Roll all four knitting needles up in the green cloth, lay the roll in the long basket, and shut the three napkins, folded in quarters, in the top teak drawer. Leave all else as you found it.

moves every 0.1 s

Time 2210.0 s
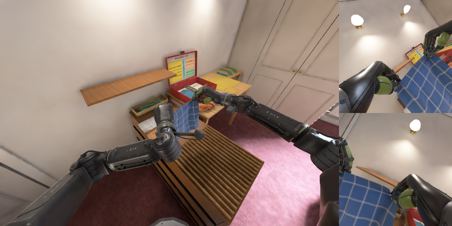C540 R534589376433567533454428552000t516545623i521554626m505551625r488547621l473549609e615575283 L499589346498572570511569429000t515455624i523447626m504451626r487453622l473451609e431601292 E495540

R499519499e499521501 L499518499e500520500
R499518499e499521501 L499518499e501520500
R499518499e499520501 L499518498e500520500
R499518499e499520501 L499518498e500519500
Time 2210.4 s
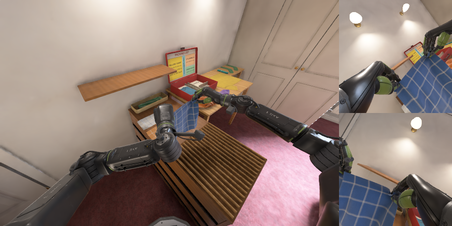C540 R531590379434567534454428552000t516545623i521554626m505551625r488547621l473549609e611577286 L496590350499572570510569429000t515455624i523447626m504451626r487453622l473451609e428603296 E495540

R499518499e499519501 L499517499e500519501
R499518499e500520501 L499518499e500519501
R499518499e500521500 L499519499e500520501
R499517498e500520501 L499518499e501520501
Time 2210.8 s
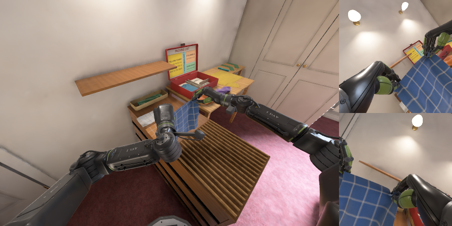C541 R531588379433567533454428552000t516545623i521554626m505551625r488547621l473549609e611576286 L496588349498572570511569429000t515455624i523447626m504451626r487453622l473451609e428602295 E495540

R499513498e500518501 L499513499e502518502
R499506499 L499506499e502511502
hold
hold
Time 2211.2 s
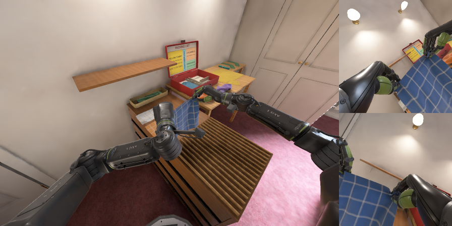C540 R530583377433567533454428551000t516545623i521554626m505551625r488547621l473549609e612571286 L496583348498572570512570429000t515455624i523447626m504451626r487453622l473451609e429597294 E495540

hold
hold
hold
E497504
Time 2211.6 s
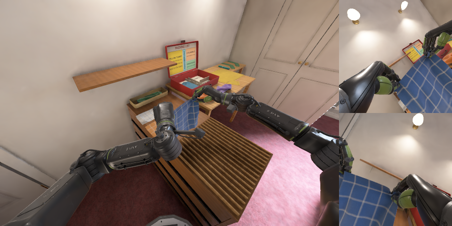C540 R531584377433567533454428551000t516545623i521554626m505551625r488547621l473549609e612571286 L496583348498572570512569429000t515455624i523447626m504451626r487453622l473451609e429597293 E495540

E485522
E470545
E460560
E464553
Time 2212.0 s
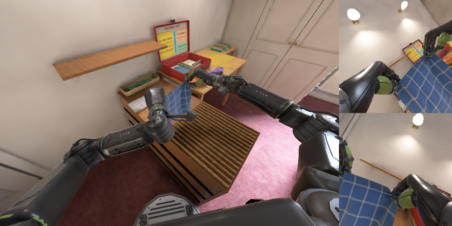C546 R522582381431567529450428548000t516545623i521554626m505551625r488547621l473549609e609569295 L489581350493572569516569430000t515455624i523447626m504451626r487453622l473451609e426595291 E491546

hold
hold
hold
hold
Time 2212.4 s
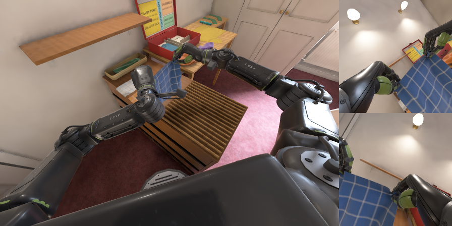C555 R507580383428567521445428543000t516545623i521554626m505551625r488547621l473549609e603567307 L478580348486572568524569432000t515455624i523447626m504451626r487453622l473451609e422594283 E485555

hold
hold
hold
R503503496500502499500 L503503496
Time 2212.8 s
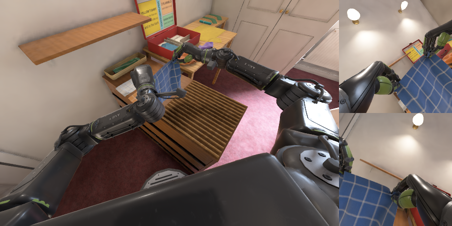C555 R507580383428567521445428543000t516545623i521554626m505551625r488547621l473549609e603567308 L478580348486572568524569432000t515455624i523447626m504451626r487453622l473451609e422594283 E485555

R506508493500503499500 L506506493
R509511489500504499500 L510508491499501500500
R511512488499505498500 L512509490
R512514488499506498500 L512511490
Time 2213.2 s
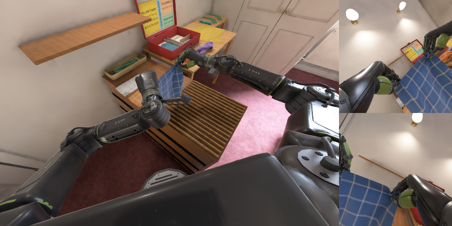C555 R512586379432569525447430547000t516545623i521554626m505551625r488547621l473549609e608567303 L483584345486572568523569431000t515455624i523447626m504451626r487453622l473451609e424596283 E485555

R511515488499506498500 L512512490499501499500
R510516488499505497500 L511513490
R509515490499504498500 L510513491
R507515492499504498500 L507513494499500500500e504504498
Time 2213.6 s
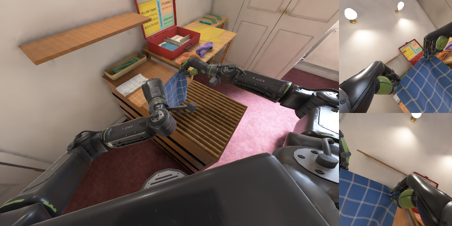C555 R516593375436571529449432552000t516545623i521554626m505551625r488547621l473549609e613567298 L488590341487573567523568430000t515455624i523447626m504451626r487453622l473451609e428600281 E485555

R504514495 L504512496e501502499
R500513498499501498500 L500512498499500499500
R496513501 L497512501498500499500
R493512504499500499500 L493512504
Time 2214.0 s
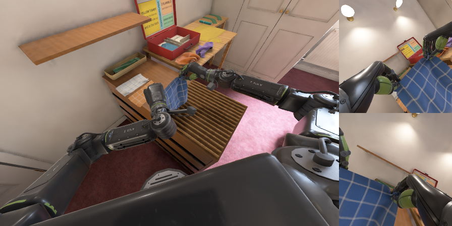C555 R516600375438573529448434554000t516545623i521554626m505551625r488547621l473549609e612569297 L488596341488575565523566429000t515455624i523447626m504451626r487453622l473451609e427601280 E485555

R492513505499500498500 L491512505499501500500
R490513507 L490513507498501499500
R488513509499500499500 L488513508498500499500
R486512510499500499500 L487513509
